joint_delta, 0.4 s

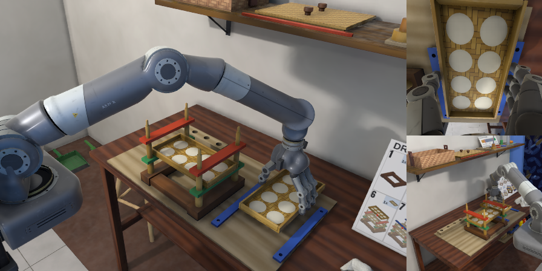R joints 26 62 -14 57 -6 72 33, 667 -396 74, 0 -1 -100, -4 -100 1, 146, tips 0 -85 177, 30 84 179, 0 84 179, -30 84 179. Torso joints 753. Camera -133 -742 786, 64 56 -52, 66 -75 2

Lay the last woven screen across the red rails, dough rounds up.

R488462481515497534537486t500510503i500495501m500495502r500495501
